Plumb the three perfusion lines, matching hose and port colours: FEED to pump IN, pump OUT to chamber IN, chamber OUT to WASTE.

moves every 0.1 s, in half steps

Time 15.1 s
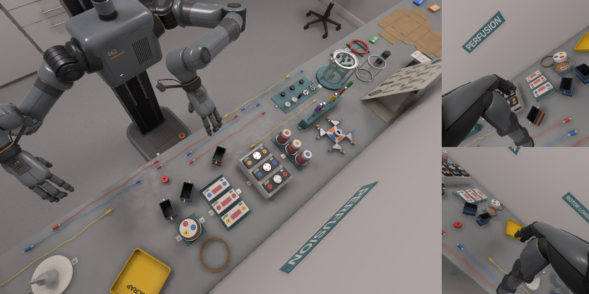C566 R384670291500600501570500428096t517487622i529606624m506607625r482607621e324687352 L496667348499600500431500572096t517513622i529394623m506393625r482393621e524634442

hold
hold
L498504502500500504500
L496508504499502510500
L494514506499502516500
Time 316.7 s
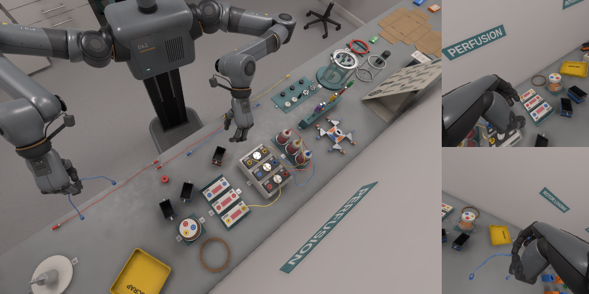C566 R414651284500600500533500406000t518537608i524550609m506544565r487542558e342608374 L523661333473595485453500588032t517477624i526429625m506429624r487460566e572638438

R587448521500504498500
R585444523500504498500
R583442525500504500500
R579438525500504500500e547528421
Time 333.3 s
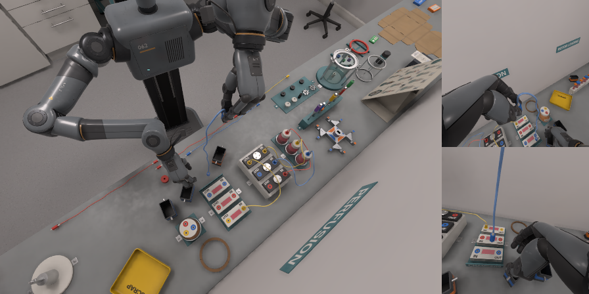C566 R489700307534593512527502404032t517522624i526571625m506571624r487540567e374655334 L514600316462590480453500588000t517458623i525439627m506467614r486457556e557614409

R550496495504528494500
R548496497502522496500
R542496501500512498500
R534496504500504498500
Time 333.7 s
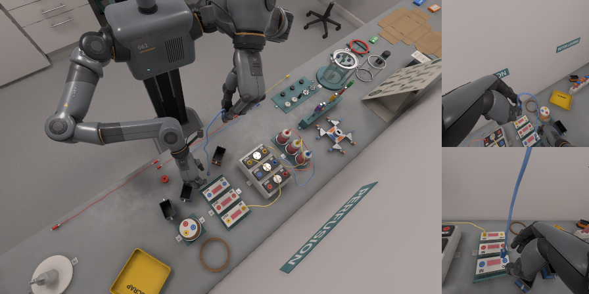C566 R499699306539592508511504401032t517522624i526571625m506571624r487540567e387660331 L514600316462590480453500588000t517458623i525439627m506467614r486457556e557614409

R524498503
R516500501e518494495
Re508494496
R502498500
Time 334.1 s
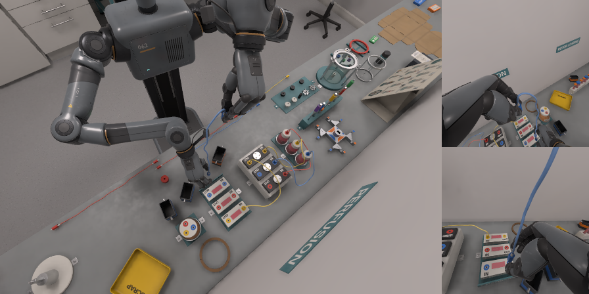C566 R503699306539592508511504401032t517522624i526571625m506571624r487540567e390660330 L514600316462590480453500588000t517458623i525439627m506467614r486457556e557614409

hold
hold
R500500502498502500500t500504500i500498500m500497500
R500500504498502498500t500506500i500495500m500495500
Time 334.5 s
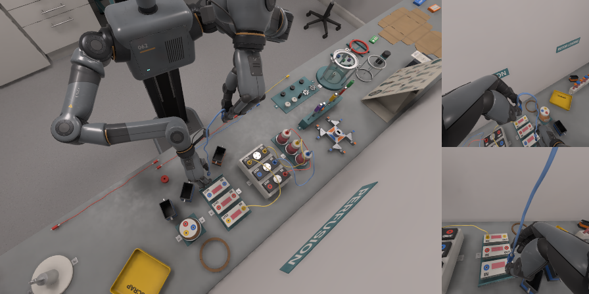C566 R503699306539592508510504401031t517523624i526571625m506570624r487540567e390660330 L514600316462590480453500588000t517458623i525439627m506467614r486457556e557614409

R500500504498500498500t500506500
R498500500t500505500i500495500m500495500
Rt500505500i500495500m500495500
R500500500t500505500i500495500m500495500 Lt508460476
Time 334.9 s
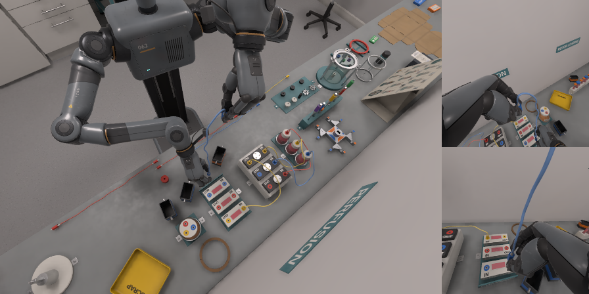C566 R503699307540591507510503401018t517530624i525565625m506564625r487540567e390660330 L514600316462590480453500588000t517458623i525439627m506467614r486457556e557614409

Rt500505500i500495500m500495500
Rt500505500i500495500m500495500
Rt500505500i500495500m500495500
Rt500502500i500499500m500495500
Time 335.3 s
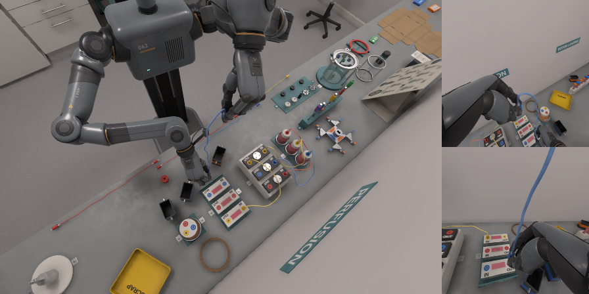C566 R503699307540591507510503401008t517535624i525560625m506558625r487540567e390660330 L514600316462590480453500588000t517458623i525439627m506467614r486457556e557614409

Rt500500499m500495500
Rm500495500
Rt501513496i499493498m500496498r500500499
Rt504532486i499483493m500489492r500500497
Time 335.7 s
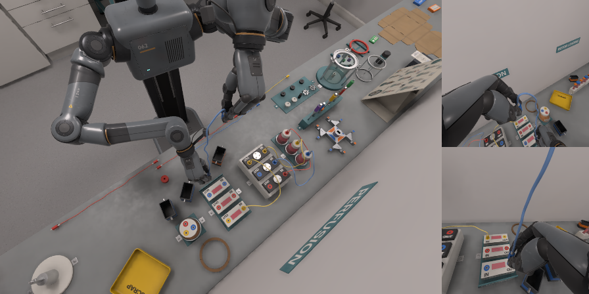C566 R503699307540591507510503401004t517535623i525560625m506552624r487540567e390660330 L514600316462590480453500588000t517458623i525439627m506467614r486457556e557614409

Rt508546473i498474488m500482487
Rt510546470i498470485m500483488r500500497
Rt511543471r500500497
Ri497468483r500500497
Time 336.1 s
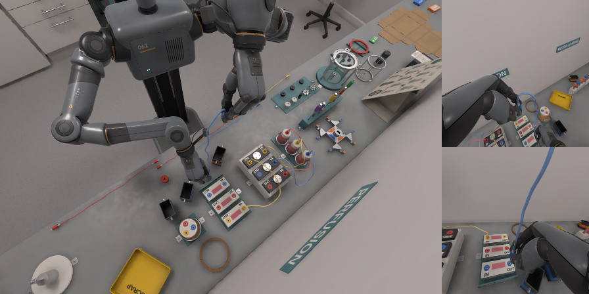C566 R503699307540591507510503401000t514542622i525561625m506548621r487540563e390660330 L514600316462590480453500588000t517458623i525439627m506467614r486457556e557614409

Ri497467483m500484489r500500497 Le502494506
R502494496500498500500r500500497 L506508500
R502486492500494500500 L516520501500498500500
R507476484500490502500r500501497 L530542502500496500500
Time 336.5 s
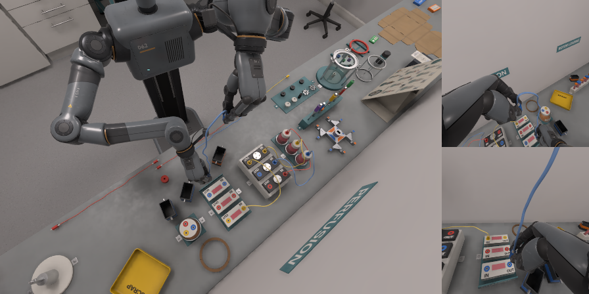C566 R504697306540591508512503401000t515542622i525561625m506548621r487540560e390659330 L516602316462590480453500588000t517458623i525439627m506467614r486457556e558615411

R509466479498488502500 L542558505500496500500
R514456475498484500500 L550572505500496500500
R514454471500480500500i497466483r500501499 L556578505500494500500
R512450469498480500500 L558582503500494500500
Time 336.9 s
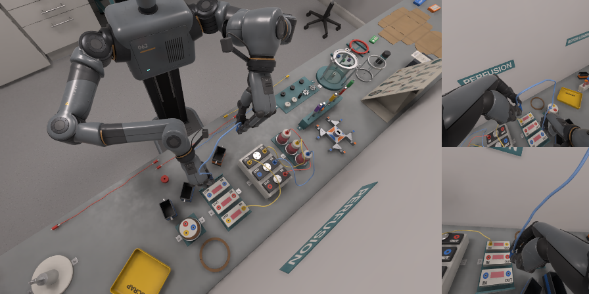C566 R506689300538592512524502403000t515542622i525561626m506548621r487541557e391655328 L526617316463590479449500586000t517458623i525439627m506467614r486457556e565624418

R512450469498480500500 L556584503500494500500
R514450469498480500500e510466493 L556584505502494500500
R514452469498480502500 L558582505502494500500
R512452471498480502500 L558582505500496500500
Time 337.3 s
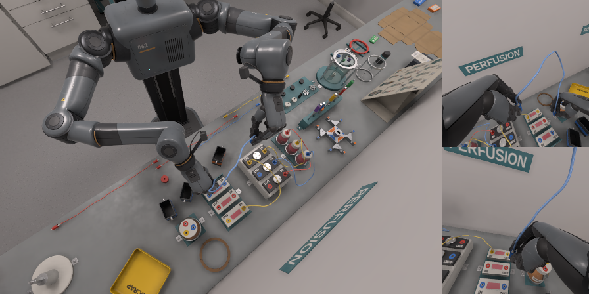C566 R509678293535592516539501408000t515542622i525561626m506548621r487542557e393647327 L539636317464591477446499584000t517458623i525439627m506467614r486457556e570632427

R512452471500480500500t512542472i497465481r500501499 L556582505500496500500e512526541
R514450469500482500500 L556582503500494500500
R514452471498482500500 L556582503500494500500
R512456473498482500500 L558582503500494500500
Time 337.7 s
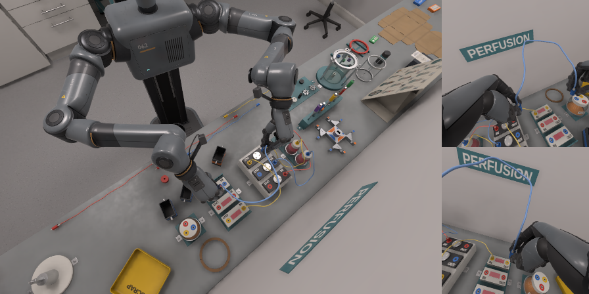C566 R512667287532592520552501415000t515542622i525561626m506547620r486543556e398642326 L552654317465591476442499582000t517458623i525439627m506467614r486457556e572639435

R512468475498482500500 L556584505500494500500
R509488479498486500500 L552586505500494500500
R505510486498492500500 L544586503
R500536492 L530590502500496500500
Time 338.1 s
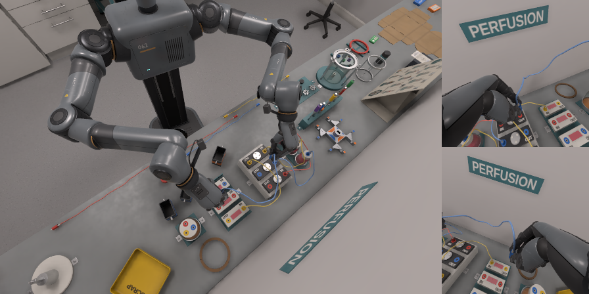C566 R514664282530593523561500421000t515542622i525561626m506547620r486543556e402641325 L563673318466590475439499579000t517458623i525439627m506467614r486457556e572646440

R500552496 L518596501e497532512
R500554500 L508598500e496534508
R500552502500500500500 L502598500e494536504
R500546502 L498594502e492540502
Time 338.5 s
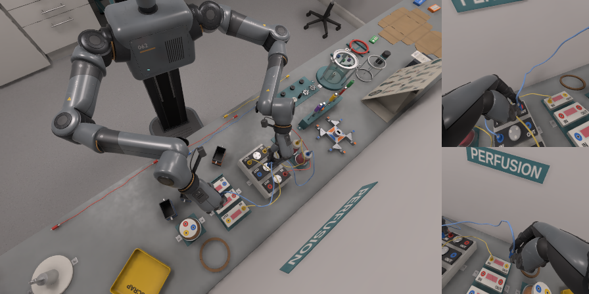C566 R514676282530593523561500421000t515542622i525561626m506547620r486543556e401646326 L566695318466590474438499579000t517458623i525439627m506467614r486457556e571653442

R500538500 L498584502e490540501
R500530500 L498568502e492530500
R500526500t513542472i497464480 L500548500
R500518500 L500530500t509454467i497540481m500504497
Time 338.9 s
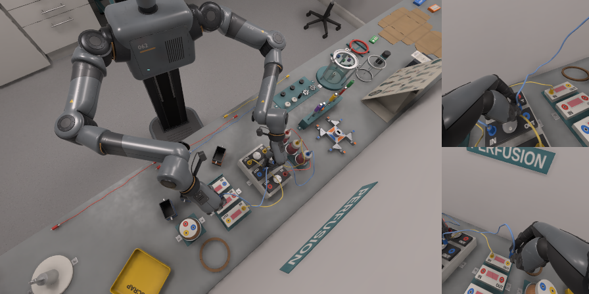C566 R514683282530593523561500421000t515542622i525561626m506547620r486543556e401649326 L566710318466590474438499579000t517458623i525438627m506467614r486457556e569660441

R500508500 L498518500
R498504500
hold
hold
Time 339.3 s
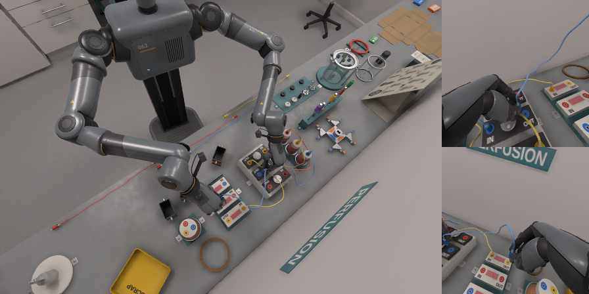C566 R514685282530593523561500421000t516542622i525561626m506546620r486543556e401650326 L566713318466590474438499579000t515455622i525436628m506466614r486457556e569662441

hold
L496504500498500502500
L492510498496500504500
L488516495496500504500
L486516495496502504500
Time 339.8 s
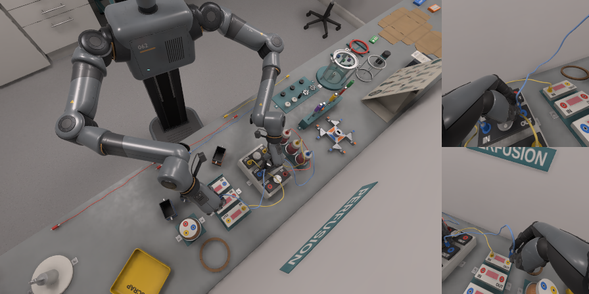C566 R514685282530593523561500421000t516542622i525561626m506546620r486543556e401650326 L564715318464589472438500579000t515455622i525436628m506466614r486457556e568663441

L490514495
Rt512542473 L496512498
L498512500
L500514502
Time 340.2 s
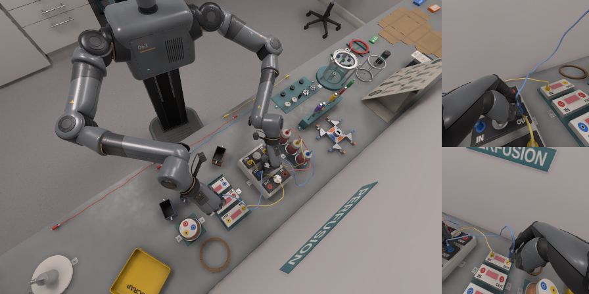C566 R514685282530593523561500421000t517542622i525561626m506544619r486543556e401650326 L563718317463588472439500579000t515455622i525436628m506466614r486457556e568665441

L500514502
L498518502
Ri497462479m500490493 L498524502
L498528504
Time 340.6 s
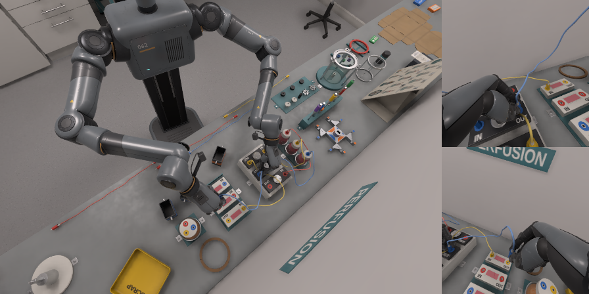C566 R514684282530593522561499421000t518542622i525562626m506542618r486543556e401650326 L563719317463588471439501579000t515455622i525436628m506466614r486457556e567667441

L500530504
Rt510541474 L500532502
L500532502
hold
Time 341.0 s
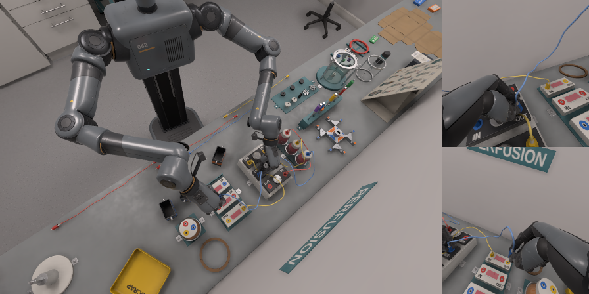C566 R514684282530593522561499421000t518542622i525562626m506540617r486543556e401650326 L563721317463588470439502579000t516454621i525436628m506466614r486457556e567668441

hold
hold
L500516502
L500508502
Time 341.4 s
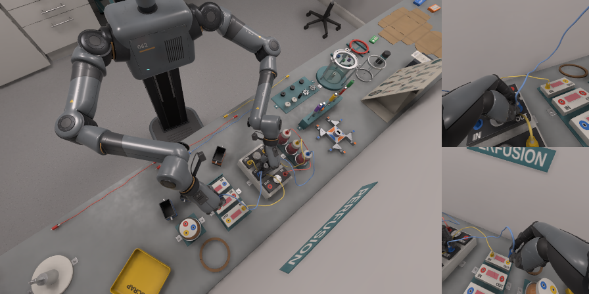C566 R514685282530593522561499421000t518542622i525562626m506540617r486543556e401650326 L563721317463588471439501579000t515454621i525436628m506466614r486457556e567667441

L500502502
R502500500 L500496500
L500494500500500500500
hold
hold
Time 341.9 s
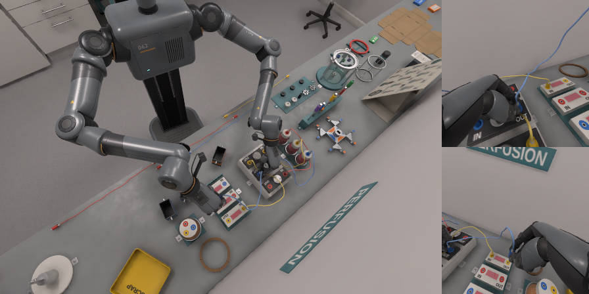C566 R514685282530593523561500421000t518542622i525562626m506540617r486543556e401650326 L563720317463588471439500579000t515454622i525436628m506466614r486457556e567667441

Lt509462474i497537484m500502499r500500501
Lt504483491i498522492m500487506r500502504
Lt502512501i500500497m500469510r500500506
Rt510540475i497461478 Lt501523502i501491498m500465510r500502508
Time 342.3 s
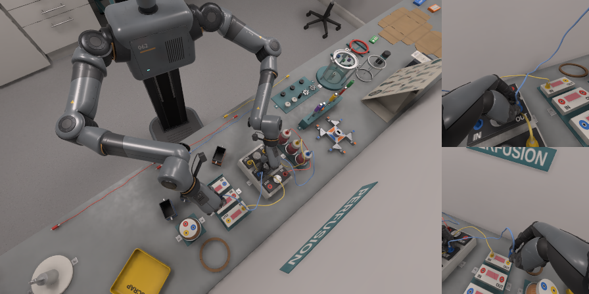C566 R514685282530593523561500421000t518542622i525562626m506540617r486543556e401650326 L563720317463588471439500579000t518457621i525433627m506454618r487458561e567667441

Lt500528502i501491497r500501507
Lt499521501i501493497m500485502
Lt500513500i500499498m500495500
Li500502500
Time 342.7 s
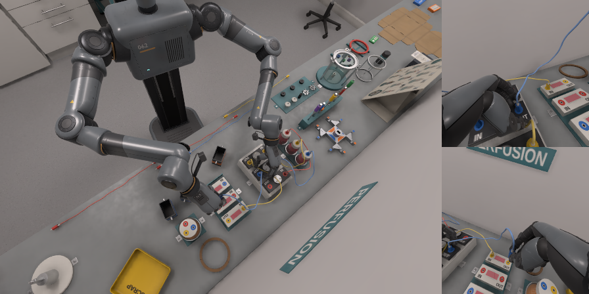C566 R514685282530593523561500421000t518542623i525562626m506540617r486543556e401650326 L563720317463588471439500579037t517482623i526427624m506429624r487459567e567667441

Lt500504500
R500500504
R501500516502498500500 L502498502t499500500
R506502532e494496500 L504496504t499499501
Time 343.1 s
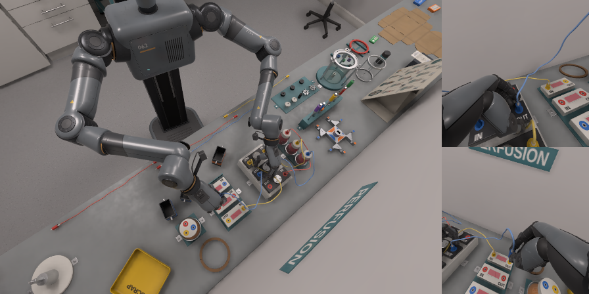C566 R515685284530592524562500421000t518542623i525562626m506540617r486543556e401650326 L563720317463588471439500579038t517483623i526429625m506429624r487459567e567667441

R511506551502500498500 L508490506t500497501
R514510571504500496500 L511484511t500497501
R513522577506500496500 L517474515t500496500
R512534569 L523464519
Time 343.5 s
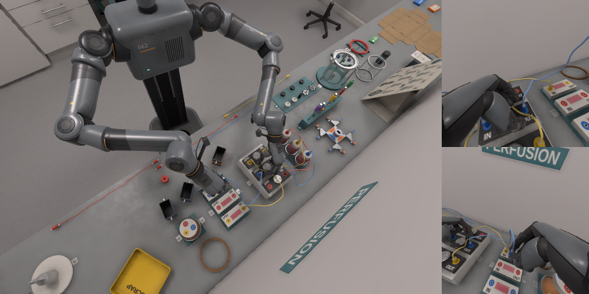C566 R517689299532591526561501421000t518542623i525562626m506540617r486543556e398652327 L566715320463588471439500579034t517480624i526429625m506429624r487459567e568664443

R509556551504498498500 L525456526
R506576528 L518452529502500498500
R503590512 L506452536504500496500t500499500e512456535
R500596504 L491450544504500496500e510454541
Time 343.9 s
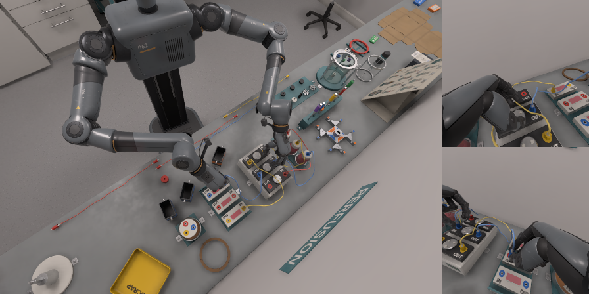C566 R519706305532590528562502422000t518542623i525562626m506540617r486543556e398661329 L569704327465590472439500579033t517478624i526429625m506429624r487459567e571656450

R498594500 L479452551504500494500e507452547
R500588500t509540475 L471456556506500494500e503456546
R500576500 L471462550506500494500e500462540
R500558500 L476470539504500494500e498468530
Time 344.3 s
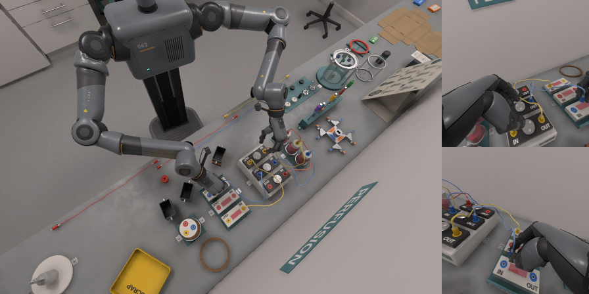C566 R519724305532590528562502422000t517542622i525562626m506540617r486543556e400669333 L563695339470592475438501579033t517478624i526429625m506429624r487459567e572646460

R500542500 L482480527e499476522
R498526500 L491490515502500498500e499486512
R500512500 L496496506e500494504
R500504498
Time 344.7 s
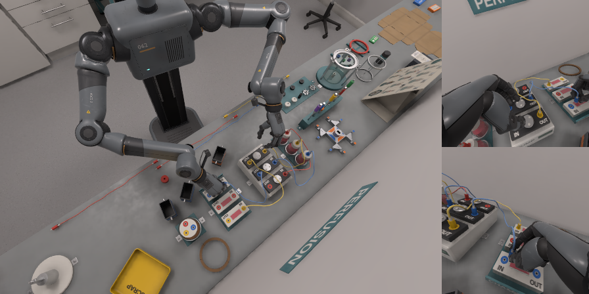C566 R519729305532590528562502422000t517542622i525562626m506540617r486543556e401672334 L562693342471593476438501579033t517478624i526429625m506429624r487459567e572643463

hold
hold
hold
R504504506498500498500
R509508511496502496500
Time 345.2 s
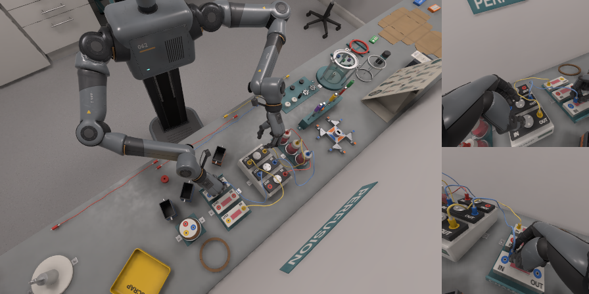C566 R519730306533590527562501422000t517542622i525562626m506540617r486543556e401673334 L562693342471593476438501579033t517478624i526429625m506429624r487459567e572643463

R511512513496502494500 L500498500
R511514511494500494500
R508514508
R502512504
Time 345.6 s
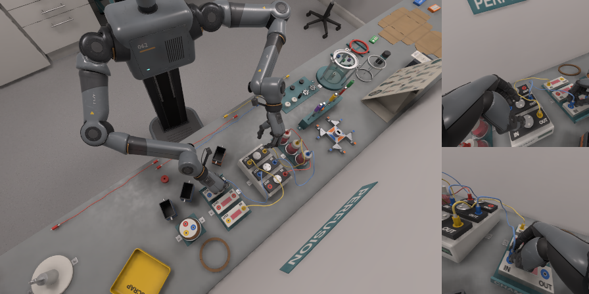C566 R521733308536590524562496421000t517542622i525562626m506540617r486543556e401677337 L562693342471593476438501579033t517478624i526429625m506429624r487459567e572643463

R500512500
R500514500
R498516502
R498520502
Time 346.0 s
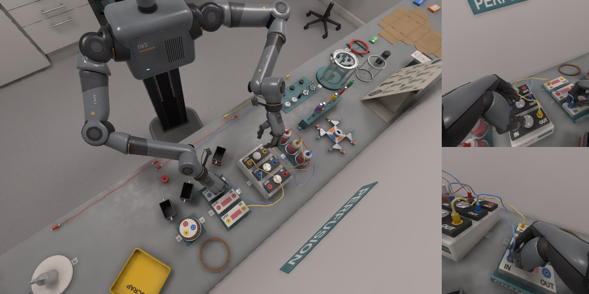C566 R521734308537590524562496421000t517542622i525562626m506540617r486543556e402678338 L561693342471593476438501579033t517478624i526429625m506429624r487459567e572643463

R498526502t508540476
R496530504
R496534502
R496536502t508545468i497467484
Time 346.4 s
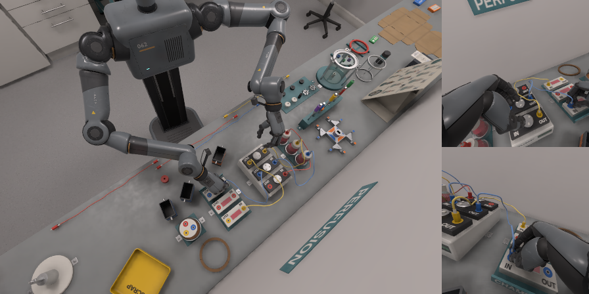C566 R521735308538589524562494422000t517543622i525562626m506540617r486543556e402679338 L561693342471593476438501579033t517478624i526429625m506429624r487459567e572643463

R496536502502502504500e502506502
Re502504500
Rt508539471
hold
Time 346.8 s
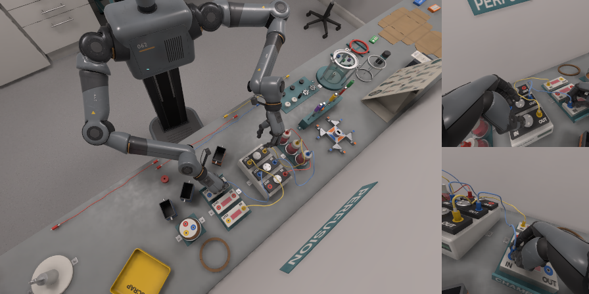C566 R521736308538589523561494421000t517548620i525566627m506541617r486543556e402679338 L561693342471593476438501579033t517478624i526429625m506429624r487459567e572643463

hold
R498520498 L504504496
R498512498 L504504494
R496510500
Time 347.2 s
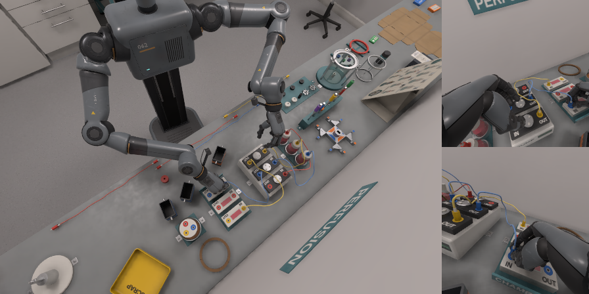C566 R521736308537590524561495421000t517549620i525567627m506541617r486543556e401679338 L562693342471593476438501579033t517478624i526429625m506429624r487459567e572643463

R494512504
R494518504
R494526504
R494534502
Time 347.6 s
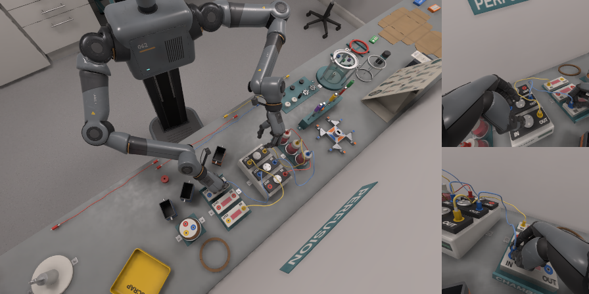C566 R521736309538589523561494421000t517549620i525567627m506541617r486543556e401680338 L562693342471593476438501579033t517478624i526429625m506429624r487459567e572643463

R494540502
R494540500
hold
hold
Rt508535474i497461482
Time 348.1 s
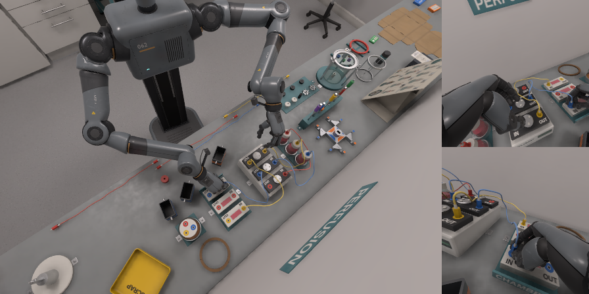C566 R521738309538589523561494421000t517551619i525568627m506540616r486543556e401681339 L561693342471593476438501579033t517478624i526429625m506429624r487459567e572643463

hold
R496528500
R496522500502500504500
R498516500502500502500
R498510500
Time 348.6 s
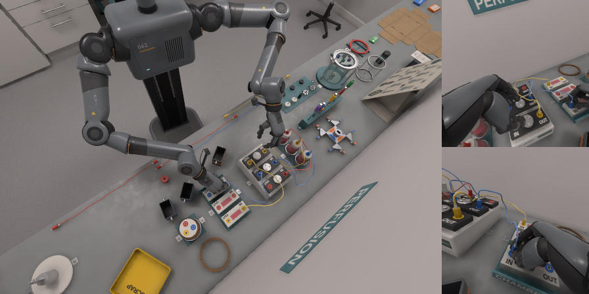C566 R521738309539589523561494421000t516551619i525568627m506540616r486543556e401681339 L561693342471593476438501579033t517478624i526429625m506429624r487459567e572643463

R500504500500502500500
R500504500
hold
hold
